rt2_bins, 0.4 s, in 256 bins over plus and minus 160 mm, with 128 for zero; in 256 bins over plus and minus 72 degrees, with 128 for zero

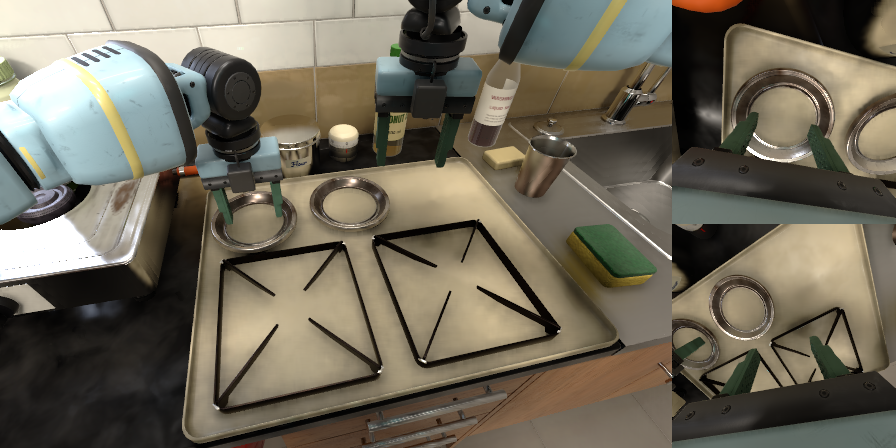R 569 -198 984, 0 -1 -100, -26 -97 1, 70. L 627 35 871, 1 0 -100, 0 -100 0, 70. Base. Head -12 45. Camera 218 -17 1233, 69 -15 -71, -21 -98 0

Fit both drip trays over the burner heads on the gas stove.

0 128 128 128 128 128 128 93 128 128 124 128 128 130 1 128 128 128 128 128
